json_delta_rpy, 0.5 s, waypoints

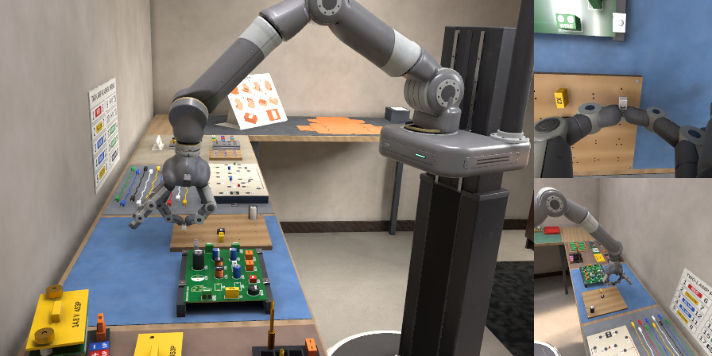R 700 -124 50, 6 -2 -100, 94 -34 6, 3, tips 0 -14 158, 30 116 165, 0 12 161, -30 116 165. Base. Camera 1043 994 518, -43 -85 -29, -90 44 3

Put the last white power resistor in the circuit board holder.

{"arm": {"position": {"x": -5.8, "y": 88.7, "z": 44.9}, "rotation": {"roll": 0.0, "pitch": 0.2, "yaw": 0.0}, "grip": 0.00, "thumb": {"thumb_x": 0.0, "thumb_y": 2.7, "thumb_z": -1.3}, "index": {"index_x": 0.0, "index_y": -5.0, "index_z": 3.1}, "middle": {"middle_x": 0.0, "middle_y": -4.0, "middle_z": -1.5}, "ring": {"ring_x": 0.0, "ring_y": -4.9, "ring_z": 3.1}}}
